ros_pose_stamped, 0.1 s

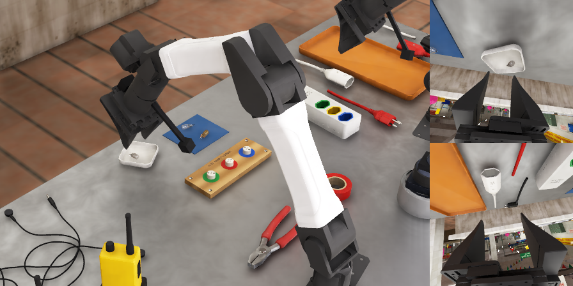R 301 -299 966, 68 2 -73, 1 100 4, 75. L 549 193 889, 52 -12 -85, 22 97 -1, 47. Camera -185 1112 1777, 41 -68 -61, -85 -53 3
right_pose: {position: {x: 0.3007, y: -0.2986, z: 0.9665}, orientation: {x: 0.013, y: 0.930, z: 0.015, w: 0.367}}
right_gripper: {position: 0.0750}
left_pose: {position: {x: 0.5493, y: 0.1931, z: 0.8889}, orientation: {x: 0.107, y: 0.955, z: -0.034, w: 0.274}}
left_gripper: {position: 0.0469}

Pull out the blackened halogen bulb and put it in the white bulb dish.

left_pose: {position: {x: 0.5443, y: 0.1944, z: 0.9168}, orientation: {x: 0.106, y: 0.956, z: -0.033, w: 0.272}}
left_gripper: {position: 0.0749}
